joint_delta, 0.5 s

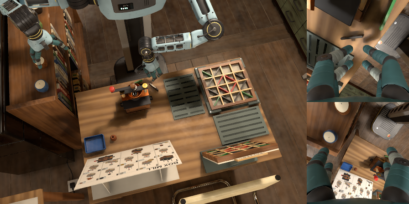R joints 97 102 -65 129 -70 115 91, 286 -395 353, 0 0 -100, -50 87 0, 112, tips 19 -66 131, 19 66 131, -19 66 131, -19 -66 131. L joints 66 22 -98 117 52 -93 125, 338 31 63, 19 11 -98, -87 -44 -22, 19, tips 19 18 132, 19 -18 131, -19 -18 131, -19 17 131. Torso joints 749. Base. Camera 930 -83 1232, -35 6 -93, 22 97 -2

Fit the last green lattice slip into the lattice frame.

R500499500502501499503500r500500500 L468311472344465500512499t500499500i500500500m500500500r500500500 B500500500
